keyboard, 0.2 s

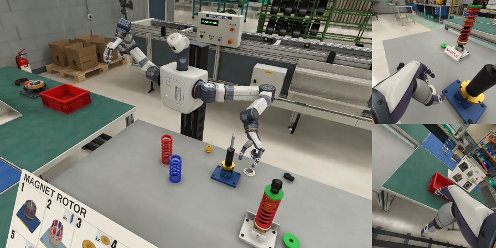R -426 464 1429, 0 100 0, -60 0 -80, 96, tips 15 -12 123, 21 106 124, 4 106 125, -13 107 122, -28 104 102. L 317 705 786, -43 80 -42, -70 0 71, 36, tips 15 -11 125, 15 -80 125, 6 -43 74, -10 -40 66, -21 -39 59. Base. Camera 783, 2 55 84, 100 -4 0

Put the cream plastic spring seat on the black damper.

L> d14 f18 w2 x8 thumb 0 -4 -1 index 0 1 -1
